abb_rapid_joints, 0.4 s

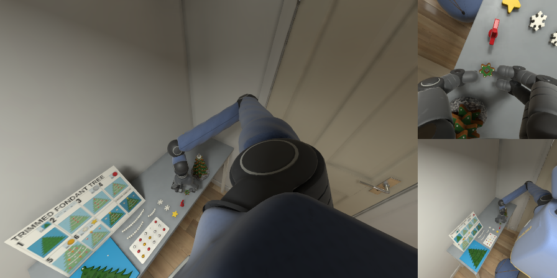R joints 58 64 -92 125 -71 -29 119, 469 -349 46, 0 1 -100, 89 45 0, 34, tips 0 -29 159, 15 28 160, -15 28 160. Torso joints 898. Base. Head -55 43. Camera 102 -77 899, 42 -60 -68, -82 -57 0
MoveAbsJ [57.9,64.2,-91.9,124.8,-70.8,-28.5,118.8], vmax, fine, tool0;
g_MoveTo 34.0;
Set_thumb [0.0,-28.8,158.7];
Set_index [15.2,27.7,160.3];
Set_middle [-15.2,27.7,159.8];
Set_torso [897.6];
Set_base [0.0,0.0,0.0];
Set_head [-55.3,42.6];

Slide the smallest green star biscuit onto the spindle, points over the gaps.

MoveAbsJ [55.7,63.1,-93.6,121.6,-66.5,-30.5,115.4], vmax, fine, tool0;
Set_index [15.2,27.6,160.3];
Set_middle [-15.2,27.8,159.7];
Set_torso [898.5];
Set_base [0.0,-0.1,0.0];
